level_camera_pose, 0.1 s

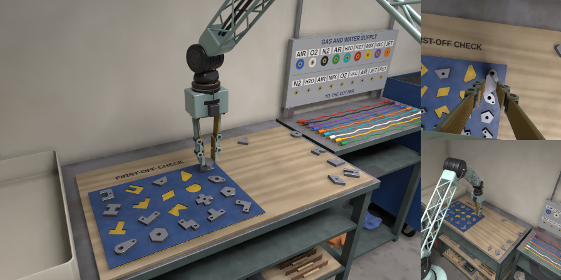R -7 540 946, 2 100 0, 90 -2 44, 34. Base. Camera 1485, 0 45 89, 100 0 0
R498635487502600500590498544034 B500500500

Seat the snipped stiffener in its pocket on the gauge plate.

R485636484500600500596500528026
